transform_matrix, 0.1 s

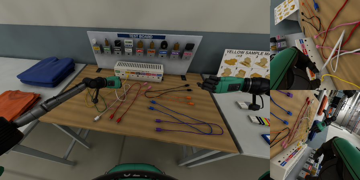R 482 -367 229, 88 30 -37, -34 94 -6, 25, tips 15 19 125, 15 75 126, 6 43 74, -10 40 66, -21 39 59. L 609 118 103, 79 -1 -62, 6 100 6, 2, tips 11 -35 123, 16 -59 125, 6 -45 63, -10 -43 56, -22 -42 51. Base. Head 0 43. Camera 106 -9 569, 69 1 -72, 0 -100 -1
right matrix: -0.332 -0.345 0.878 0.482 -0.180 0.937 0.300 -0.367 -0.926 -0.059 -0.373 0.229; gripper: 0.025; thumb: 0.015 0.019 0.125; index: 0.015 0.075 0.126; middle: 0.006 0.043 0.074; ring: -0.010 0.040 0.066; little: -0.021 0.039 0.059
left matrix: -0.613 0.055 0.788 0.609 0.078 0.997 -0.009 0.118 -0.786 0.056 -0.616 0.103; gripper: 0.002; thumb: 0.011 -0.035 0.123; index: 0.016 -0.059 0.125; middle: 0.006 -0.045 0.063; ring: -0.010 -0.043 0.056; little: -0.022 -0.042 0.051
base: 0.000 0.000 0.000
head: 0.000 0.752

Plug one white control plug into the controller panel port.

right matrix: -0.334 -0.345 0.877 0.484 -0.186 0.937 0.297 -0.360 -0.924 -0.064 -0.377 0.230; index: 0.015 0.075 0.125
left matrix: -0.615 0.056 0.786 0.611 0.073 0.997 -0.014 0.124 -0.785 0.049 -0.618 0.101; gripper: 0.000; thumb: 0.020 -0.067 0.108; index: 0.023 -0.026 0.107; little: -0.021 -0.041 0.052
base: 0.017 0.044 -0.071
